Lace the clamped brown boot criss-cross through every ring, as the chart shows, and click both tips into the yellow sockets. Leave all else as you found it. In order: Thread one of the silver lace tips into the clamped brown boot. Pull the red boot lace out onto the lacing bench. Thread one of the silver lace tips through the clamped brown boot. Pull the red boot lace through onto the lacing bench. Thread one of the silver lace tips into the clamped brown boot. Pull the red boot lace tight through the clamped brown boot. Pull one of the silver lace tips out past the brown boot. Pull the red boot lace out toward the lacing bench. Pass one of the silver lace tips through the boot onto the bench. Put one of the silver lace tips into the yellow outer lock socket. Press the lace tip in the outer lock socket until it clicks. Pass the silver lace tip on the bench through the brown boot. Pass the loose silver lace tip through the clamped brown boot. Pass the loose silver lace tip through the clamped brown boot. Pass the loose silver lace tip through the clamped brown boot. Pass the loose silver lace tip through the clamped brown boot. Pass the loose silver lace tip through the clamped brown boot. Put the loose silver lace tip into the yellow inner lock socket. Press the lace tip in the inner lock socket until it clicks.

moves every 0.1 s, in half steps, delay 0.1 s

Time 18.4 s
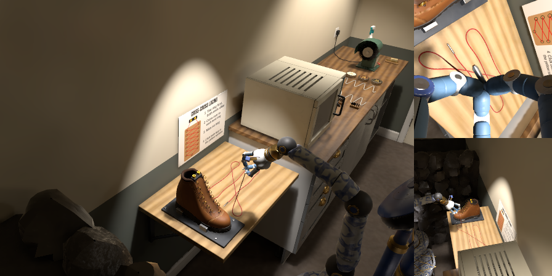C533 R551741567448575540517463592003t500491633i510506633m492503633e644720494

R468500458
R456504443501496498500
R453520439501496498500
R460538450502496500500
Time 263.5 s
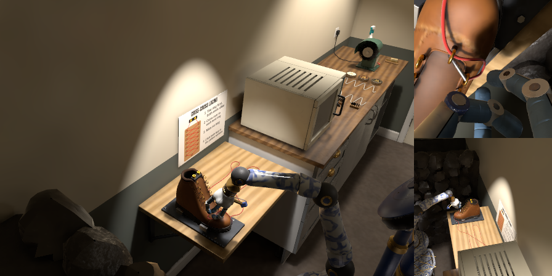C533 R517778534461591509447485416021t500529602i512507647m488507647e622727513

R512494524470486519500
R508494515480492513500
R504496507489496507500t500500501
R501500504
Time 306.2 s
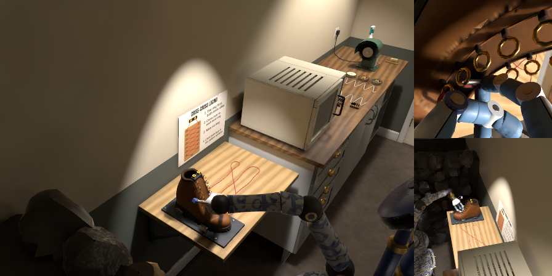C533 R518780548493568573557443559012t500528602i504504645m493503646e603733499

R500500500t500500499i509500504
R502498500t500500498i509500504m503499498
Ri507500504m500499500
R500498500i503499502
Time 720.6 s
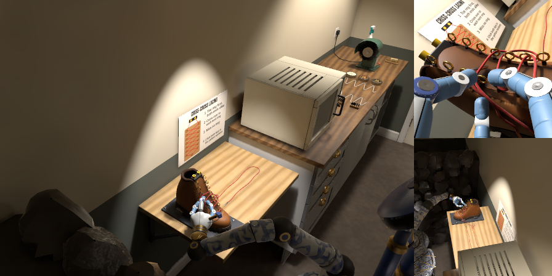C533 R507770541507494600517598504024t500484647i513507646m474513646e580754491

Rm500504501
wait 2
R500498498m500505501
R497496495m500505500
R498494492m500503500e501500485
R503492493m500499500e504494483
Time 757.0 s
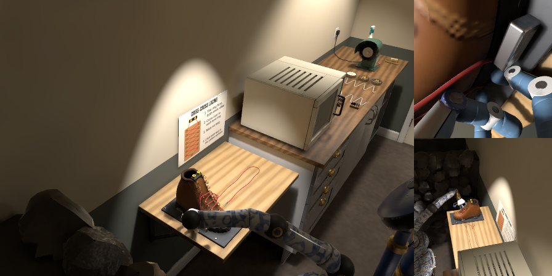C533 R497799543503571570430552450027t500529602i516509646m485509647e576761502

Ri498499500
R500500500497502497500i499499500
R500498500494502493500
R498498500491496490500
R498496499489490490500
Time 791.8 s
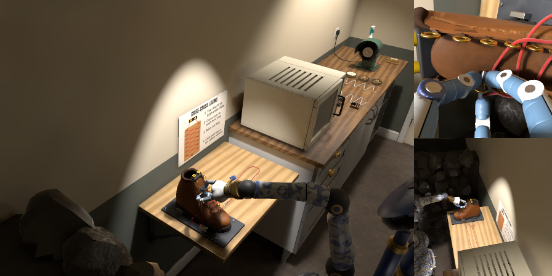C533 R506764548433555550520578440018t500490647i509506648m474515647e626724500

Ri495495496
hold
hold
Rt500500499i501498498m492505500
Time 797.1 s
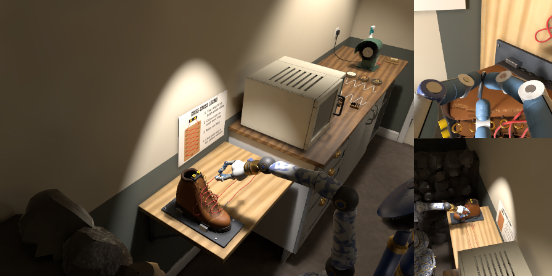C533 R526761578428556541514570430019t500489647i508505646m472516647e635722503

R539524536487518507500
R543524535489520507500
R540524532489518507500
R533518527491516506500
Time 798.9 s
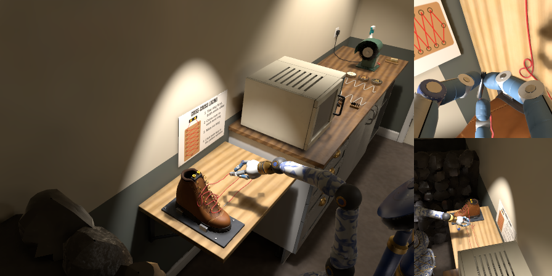C533 R545771596433556548491559419019t500489647i508505646m472516647e639722506

R542514538497502503500e539506536
R541514536497502503500e537508535
R542516538e535510535
R542516538499502502500e534510533
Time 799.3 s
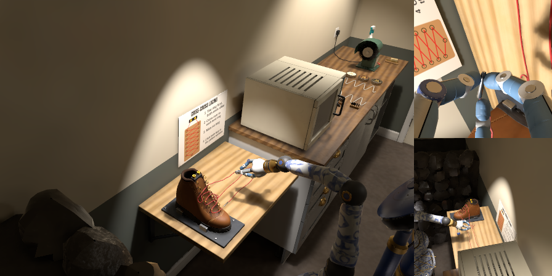C533 R553774604433556548489557419019t500489647i508505646m472516647e647723513

R540516538499502502500e534512533
R540516538499502502500e532514532
R540516538497502503500e532514532
R539516534e530514530
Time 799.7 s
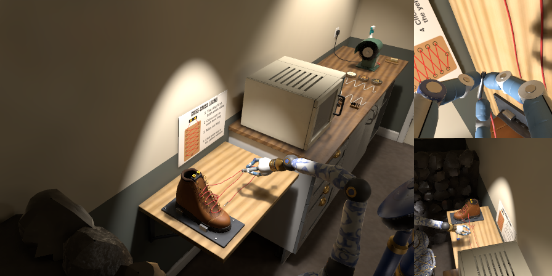C533 R562777612432556549487556418019t500489647i508505646m472516647e654726520

R532514530498502500500e526514523
R526510523e519512518
R521508518500502500500e516508515
R518508516e515508513
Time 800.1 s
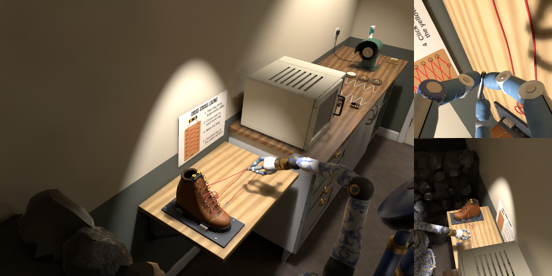C533 R568780618433556548486555417019t500489647i508505646m472516647e660729525

R516508515e515510513
R513506513
R510504508
hold
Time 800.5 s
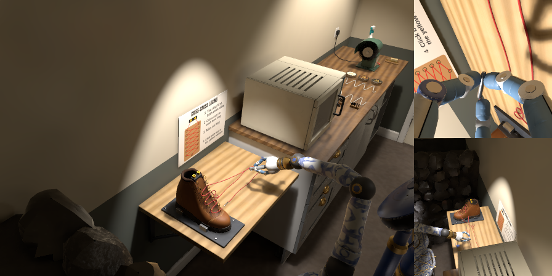C533 R572782621433556549485555418019t500489647i508505646m472516647e663731528

hold
hold
hold
hold
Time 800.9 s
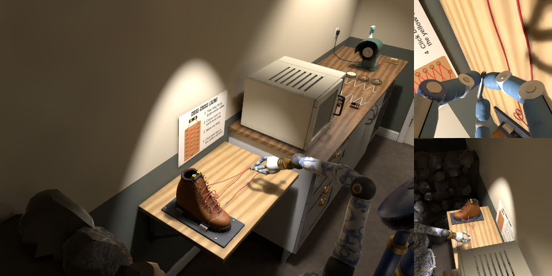C533 R572782622433556549485555418019t500489647i508505646m472516647e663731528

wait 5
R505502505
R511504510
R516506515e518512516
R518506516e521514518
R519506518e521514518
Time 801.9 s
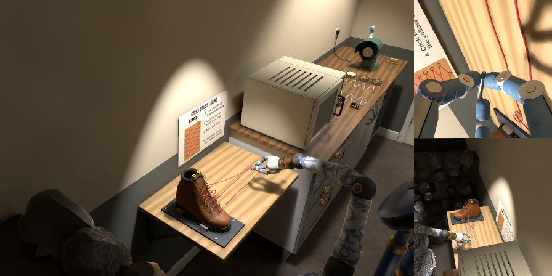C533 R574783623433556549485555418019t500489647i508505646m472516647e665732530

R519506518e518514516
R521508518e518514516
R519506518e516514515
R516506517e514514515
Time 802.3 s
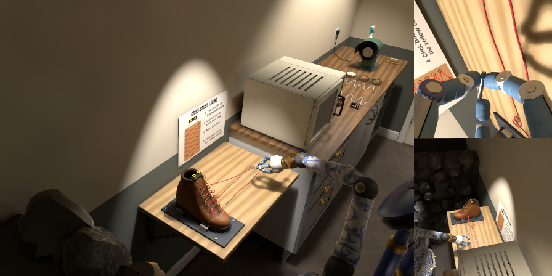C533 R578784627433556549485555417019t500489647i508505646m472516647e669735533

R513504513e511512512
R508502506
hold
R500500500
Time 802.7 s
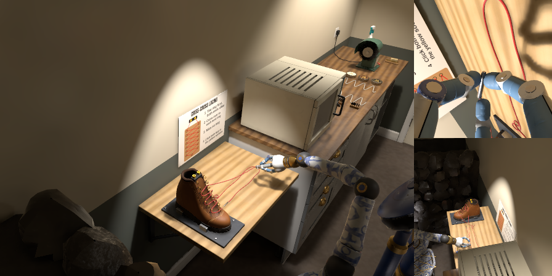C533 R581785630433556549485555417019t500489647i508505646m472516647e671737535

hold
hold
hold
hold
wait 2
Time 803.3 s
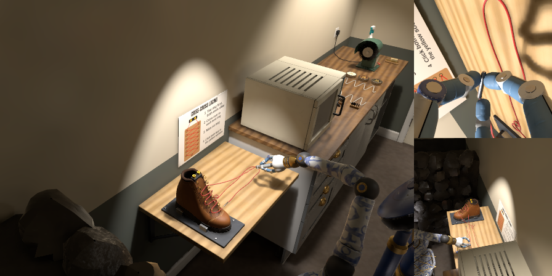C533 R581785630433556549485555418019t500489647i508505646m472516647e671737535

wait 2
R505502505
R512504509
R516506515498498500500e516516515
R516506515e519520518
R516506517e518518514
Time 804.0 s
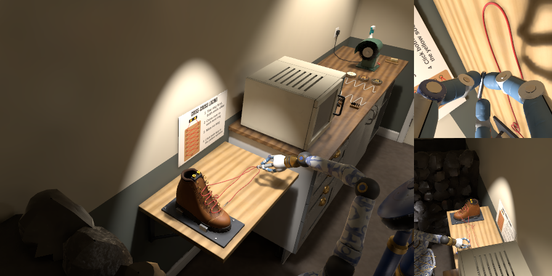C533 R583786632432556548486554417019t500489647i508505646m472516647e673739537

R516506515e515516513
R516506515e515514511
R513506511e512514509
R508502506e508508506
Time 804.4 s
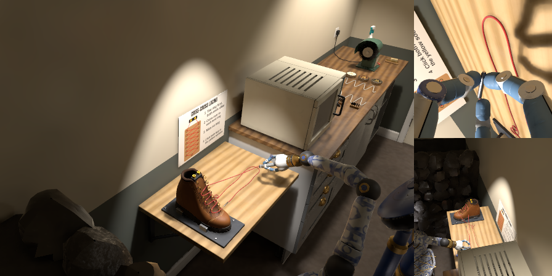C533 R586787635432556548486554417019t500489647i508505646m472516647e676742540

Re503504503
hold
R500500500
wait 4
R497492488498502500500e503496493
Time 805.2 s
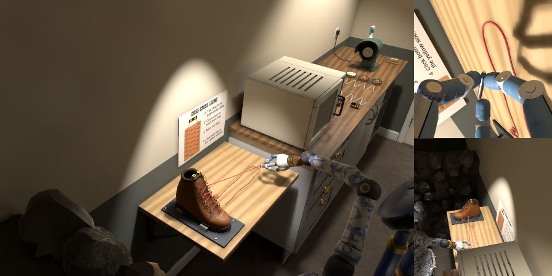C533 R587788636432556548486554417019t500489647i508505646m472516647e677744541

R495482477495506503500e509490484
R492466455490510509500e511480467
R486454440487512513500e505468452
R480446431481518517500e492458438
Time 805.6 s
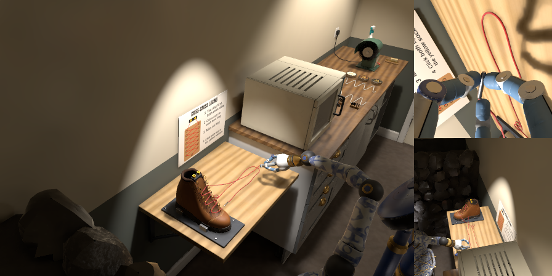C533 R586784631433556548481550416019t500489647i508505646m472516647e679741537

R472442435474522520500e479454437
R464438441465528527500
R455436447456534533500
R449434450453536536500
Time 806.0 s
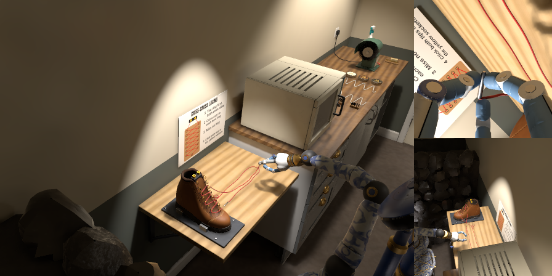C533 R581773617432555549461530413019t500489647i508505646m472516647e675732524

R450432452453538536500
R452434454453538536500
R450438452453538536500
R446446453451538536500
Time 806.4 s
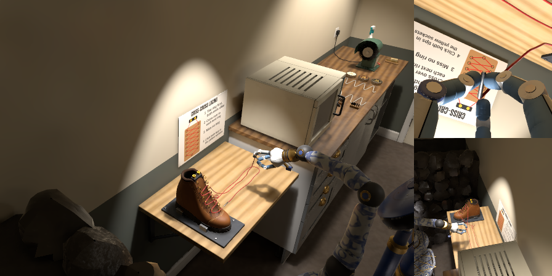C533 R571759607432555549436489424019t500489647i508505646m472516647e662724512

R442452456451538536500
R443460458451538536500
R443464458453538536500
R443464458453538536500
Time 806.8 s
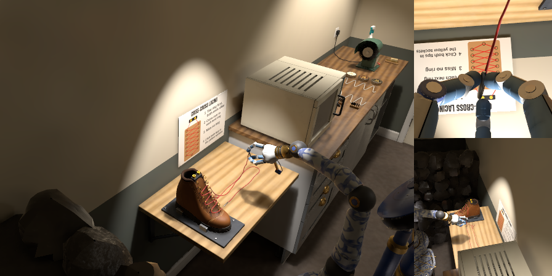C533 R559749598432555549427449455019t500489647i508505646m472516647e649721501

R443464458451538538500
R443472458451538538500
R441480458449536537500
R439500457447534537500
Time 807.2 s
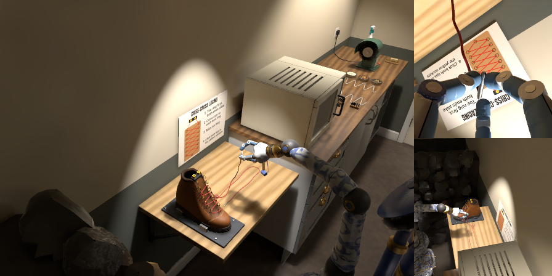C533 R547742589432554549437423497019t500489647i508505646m472516647e643721498

R439518457445532537500
R441528458445530535500
R443530460448526533500e471504488
R451530464459520526500e482504494
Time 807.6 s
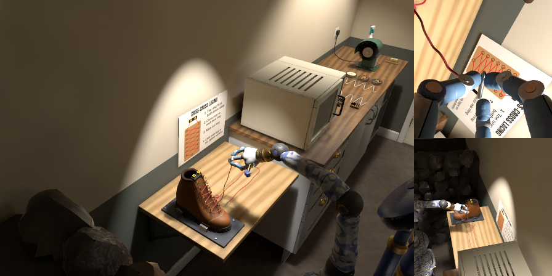C533 R534745580429555544462418542019t500489647i508505646m472516647e635721495

R458528469472512521500e488502494
R462528470485506514500
R465528473493502512500
R465528475494500512500
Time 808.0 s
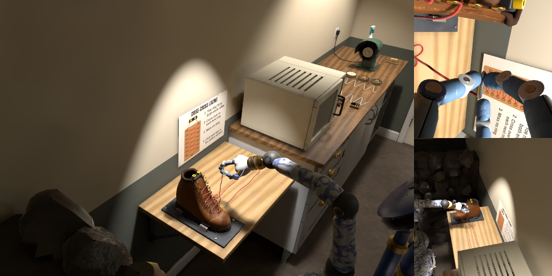C533 R525751573425553539480425563019t500489647i508505646m472516647e632722493

R465526475496500511500
R470522478496500509500
R477518483
R488510491499498502500
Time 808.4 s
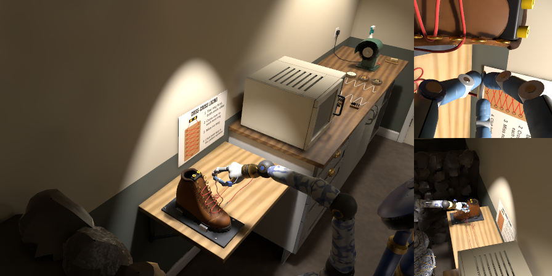C533 R518757568421549538486426566019t500489647i508505646m472516647e630722492

hold
hold
hold
hold
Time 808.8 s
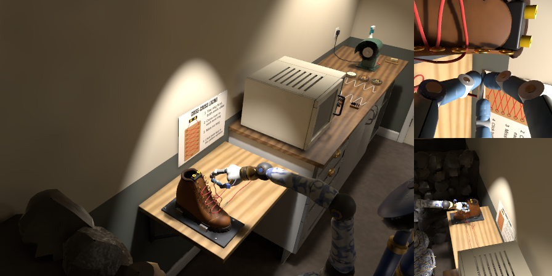C533 R516758566421548537486426566019t500489647i508505646m472516647e629722492

hold
hold
hold
hold
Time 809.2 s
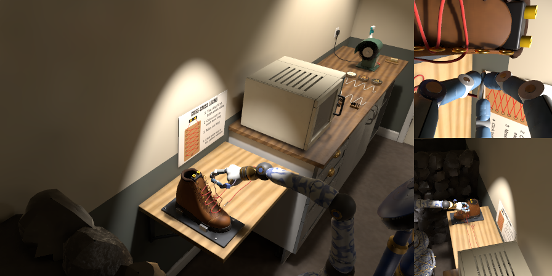C533 R516758566421548537486426566019t500489647i508505646m472516647e629722492

hold
hold
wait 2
R496502499
R491504496
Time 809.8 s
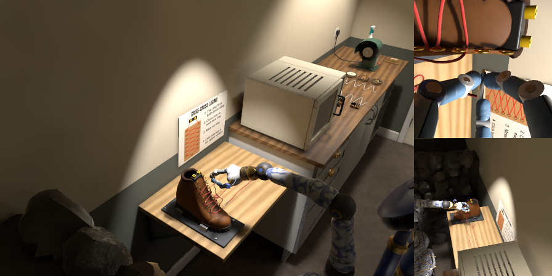C533 R516758566421548537486426566019t500489647i508505646m472516647e629722492

R488506494
R488506494
R488506494
R491506496
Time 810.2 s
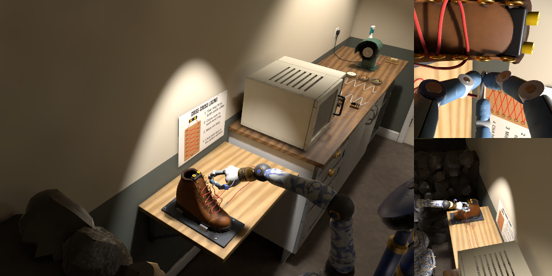C533 R514759566421548537486426566019t500489647i508505646m472516647e627723491

R493504497
hold
hold
hold
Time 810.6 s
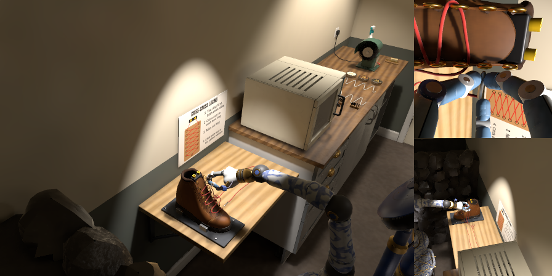C533 R513760565421548537486426566019t500489647i508505646m472516647e626723491

hold
Rt500501499i501500501
Rt500502498i502500501
Rt500503497i503499501
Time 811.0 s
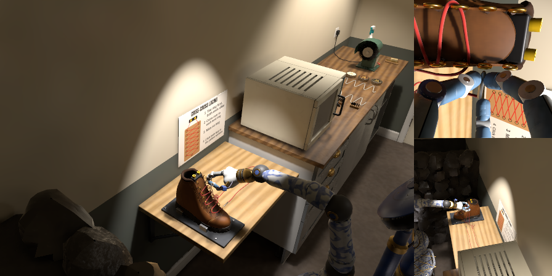C533 R513760565421548537486426566019t500489647i508505646m472516647e626723491

Rt500504497i502498500
Ri500497499
Rt500503500i497496498
hold
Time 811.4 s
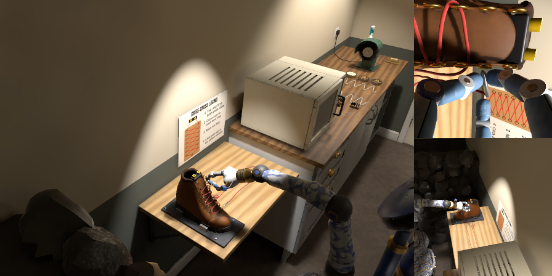C533 R513760565421548537486426566020t500491645i511506648m472516647e626723491

hold
hold
hold
hold
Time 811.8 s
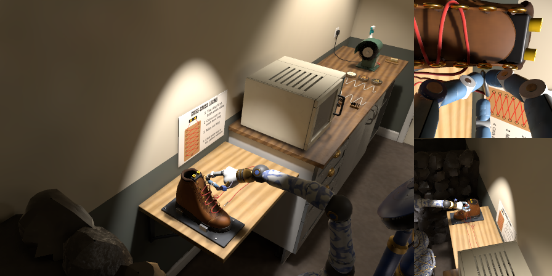C533 R513760565421548537486426566019t500492646i511506648m472516647e626723491

hold
hold
hold
hold
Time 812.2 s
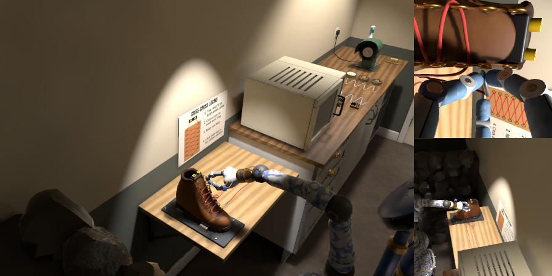C533 R513760565421548537486426566019t500492646i511506648m472516647e626723491

hold
hold
hold
hold
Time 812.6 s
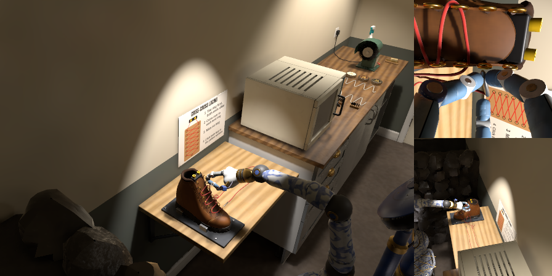C533 R513760565421548537486426566019t500492646i511506648m472516647e626723491

hold
hold
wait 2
Rt500498501i497499499
Rt500497501i495499498
